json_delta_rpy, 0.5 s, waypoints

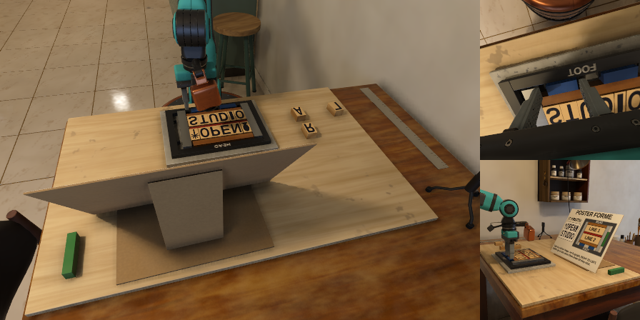R 470 47 67, 0 0 -100, -30 95 0, 58. Camera 1215 202 593, -70 -2 -71, -6 100 3

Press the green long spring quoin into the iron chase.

{"arm": {"position": {"x": 75.6, "y": -83.1, "z": 11.9}, "rotation": {"roll": -1.7, "pitch": 7.1, "yaw": -16.7}, "grip": 0.93}}
